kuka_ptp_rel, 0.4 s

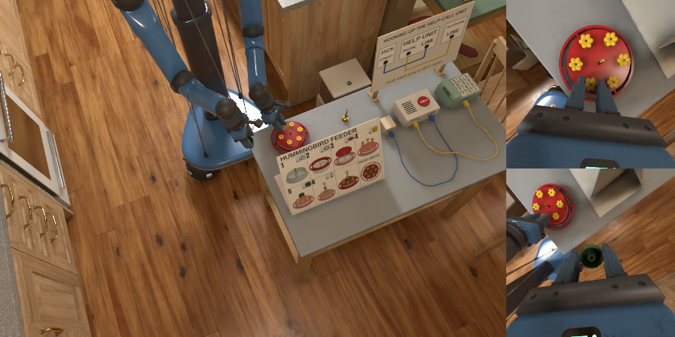R joints -21 28 93 12 -109 140, 566 17 248, 11 25 -96, 92 -40 0, 43. L joints -17 -4 101 -22 -85 -118, 462 188 70, 29 31 -91, 72 -70 0, 23. Torso joints 771. Base. Camera 1340 -151 1690, -41 9 -91, 35 93 -7

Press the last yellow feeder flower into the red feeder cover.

R: PTP_REL {A1 0.04, A2 0.31, A3 -0.73, A4 0.00, A5 0.28, A6 -0.09}
R: GRIP(32.7)
L: PTP_REL {A1 0.09, A2 0.30, A3 -2.85, A4 -0.01, A5 2.29, A6 0.86}
L: GRIP(0.0)
